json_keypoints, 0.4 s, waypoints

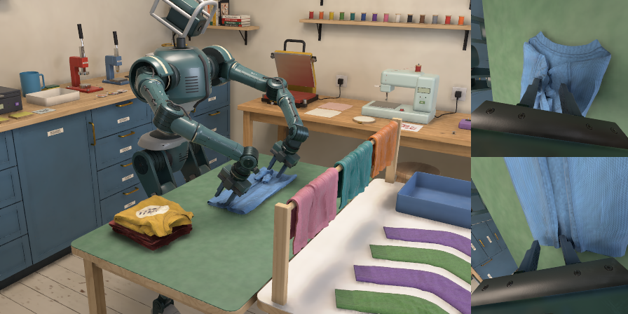R 420 -265 813, -52 0 -85, 85 1 -52, 39. L 451 61 820, -50 2 -87, 87 -4 -50, 39. Base. Camera 1333 -1582 1534, -52 79 -33, 84 55 0
{"right": {"points": [482.5, -265.5, 914.8, 394.3, -265.7, 828.3, 444.8, -265.1, 797.1]}, "left": {"points": [510.5, 58.7, 923.9, 476.8, 60.4, 804.9, 425.4, 62.6, 834.3]}, "base": [0.0, 0.0, 0.000]}

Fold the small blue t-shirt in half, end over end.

{"right": {"points": [486.9, -263.0, 928.6, 407.7, -262.8, 833.8, 461.1, -263.2, 807.8]}, "left": {"points": [523.0, 59.7, 933.8, 499.6, 60.0, 812.4, 446.0, 65.7, 837.2]}, "base": [0.1, 0.1, 0.000]}
